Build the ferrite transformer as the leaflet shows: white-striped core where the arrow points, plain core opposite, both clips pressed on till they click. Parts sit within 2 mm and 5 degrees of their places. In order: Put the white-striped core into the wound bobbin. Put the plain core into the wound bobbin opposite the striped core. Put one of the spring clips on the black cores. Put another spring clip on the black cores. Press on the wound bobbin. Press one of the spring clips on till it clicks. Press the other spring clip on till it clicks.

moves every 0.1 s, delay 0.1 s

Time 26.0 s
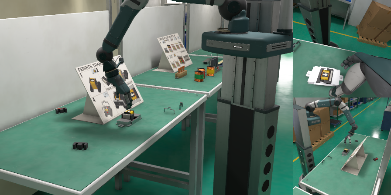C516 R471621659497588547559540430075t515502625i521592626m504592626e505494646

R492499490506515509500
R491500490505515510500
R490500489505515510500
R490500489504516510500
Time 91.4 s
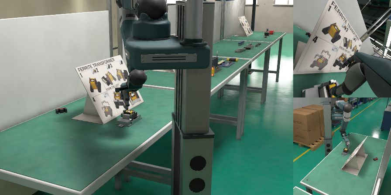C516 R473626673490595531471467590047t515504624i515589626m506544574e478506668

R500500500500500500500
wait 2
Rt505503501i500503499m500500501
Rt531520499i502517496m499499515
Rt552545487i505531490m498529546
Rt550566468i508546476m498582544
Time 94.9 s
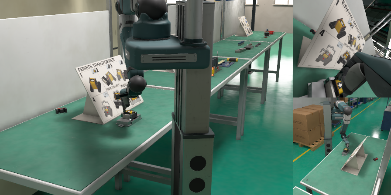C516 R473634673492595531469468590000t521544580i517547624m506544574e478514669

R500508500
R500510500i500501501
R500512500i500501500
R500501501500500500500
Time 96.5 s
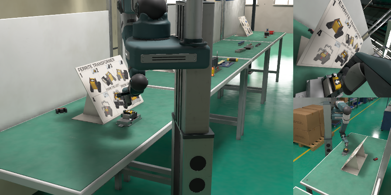C516 R477632670493595531473468591000t521544580i518546624m506544574e481513670

R515502493i499502501
Ri499502501
hold
hold
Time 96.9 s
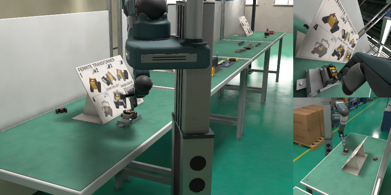C516 R483632667495595532478468592000t521544580i517547624m506544574e486516671

R501501500
R501504500501500500500
R501505500
R501505500
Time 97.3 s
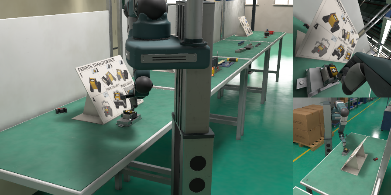C516 R483633667495595532479468592000t521544580i517547624m506544574e486517671

R501506500
R501506499
R500508499
R500510500i500501500
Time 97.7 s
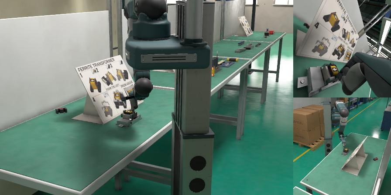C516 R484634667495594533479466592000t521544580i517548625m506544574e486519671

R501511501
R500500501500500500500i500501500
R500500500499500500500i500501500
R500501501
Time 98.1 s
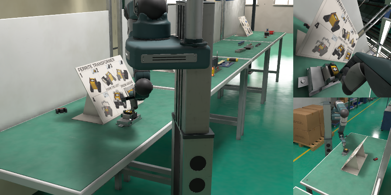C516 R484634667495594534479466592000t521544580i517547624m506544574e486520671

Ri500501500
hold
Ri500502501
hold
R501497500499500499500i499503501
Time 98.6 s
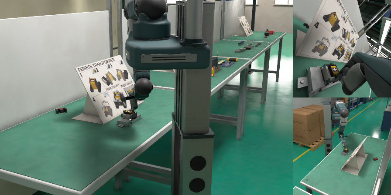C516 R484634667495594533479466592000t521544580i518546624m506544574e486519671

R501491500
R500491500
Ri500499500
hold
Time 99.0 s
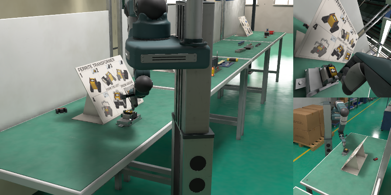C516 R484632667495594532479467592000t521544580i517549625m506544574e487516671

hold
R500490501
R500480502
R499470507
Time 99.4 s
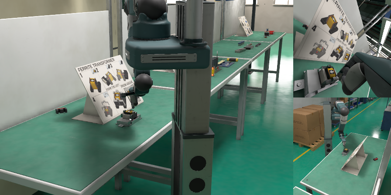C516 R484629667495594532479467592000t521544580i517548625m506544574e487515671

R497465513
R496463517499500500500
R496467518
R497473516499500500500
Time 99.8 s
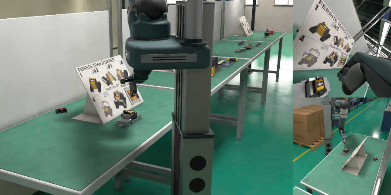C516 R483614673496595532479468592000t521544580i517548625m506544574e487497669

R497480511
R498489506
hold
hold
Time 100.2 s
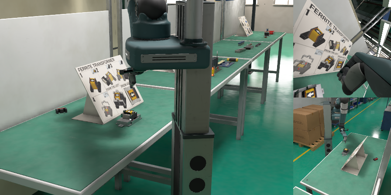C516 R482607677496595531479469593000t521544580i517548625m506544574e488484666

hold
Rt500500502i500503501m500500501
Rt499498518i499517504m500501512
Rt497481538i500537504m499510532
Rt495458540i502546500m498538546
Rt495448524i504540496m499559537
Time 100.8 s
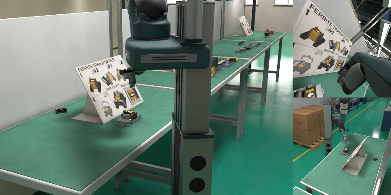C516 R482608677496595531479469593000t520541599i516565628m506544589e488484666

Rt497463507i504524495m500544519
Rt499481499m500526502
Rt500492499m500512499
hold
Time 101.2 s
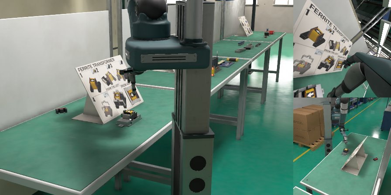C516 R482608677496595531479469593094t515491624i520602625m504599626e488484666

Rm500504500
hold
hold
hold
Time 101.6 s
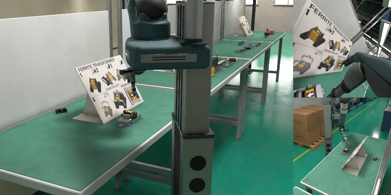C516 R482608677496595531479469593096t516488623i521602625m504606625e488484666

hold
hold
hold
hold
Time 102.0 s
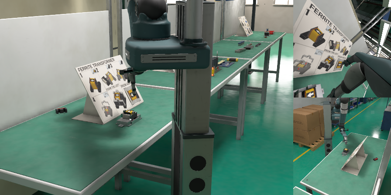C516 R482608677496595531479469593096t516488623i521602625m504606625e488484666

hold
hold
hold
hold
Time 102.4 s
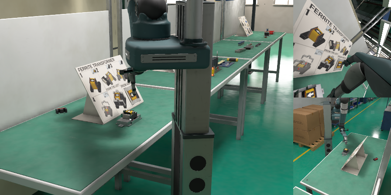C516 R482608677496595531479469593096t516488623i521602625m504606625e488484666

done
